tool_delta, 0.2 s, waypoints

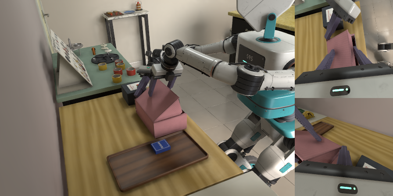R -99 579 1071, -48 50 -72, -78 12 61, 0. L 10 544 1017, -27 90 35, 92 13 38, 78. Base. Camera 673, -4 49 87, 100 8 0

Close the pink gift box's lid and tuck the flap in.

R494501504500499500500 L496512511510500505499 B500500500
